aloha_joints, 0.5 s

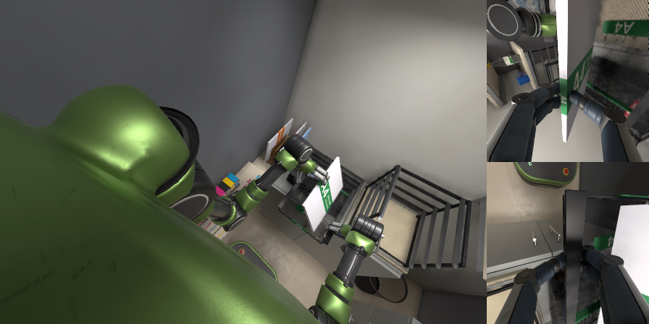R joints -7 0 102 -16 -96 -90, 482 -146 151, 6 41 -91, -13 91 40, 0, tips 0 -6 144, 12 10 145, -12 8 145. L joints -10 8 118 8 -107 -68, 542 29 348, 31 -76 -57, 10 62 -78, 4, tips 0 9 143, 12 -11 146, -12 -12 147. Torso joints 781. Base. Camera 85 49 974, 39 38 -84, 70 -72 0
[-0.171, 0.143, 2.065, 0.135, -1.865, -1.180, 0.03, 0.000, 0.009, 0.143, 0.012, -0.011, 0.146, -0.012, -0.012, 0.147, -0.124, 0.001, 1.784, -0.287, -1.681, -1.576, 0.00, 0.000, -0.006, 0.144, 0.012, 0.010, 0.145, -0.012, 0.008, 0.145, 0.781, 0.000, 0.000, 0.000]

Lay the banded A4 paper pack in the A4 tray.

[-0.191, 0.105, 2.021, 0.137, -1.792, -1.166, 0.00, 0.000, -0.012, 0.132, 0.012, 0.013, 0.133, -0.012, 0.014, 0.131, -0.122, -0.001, 1.786, -0.283, -1.679, -1.577, 0.00, 0.000, 0.017, 0.131, 0.012, -0.013, 0.133, -0.012, -0.013, 0.133, 0.782, 0.000, 0.000, 0.000]
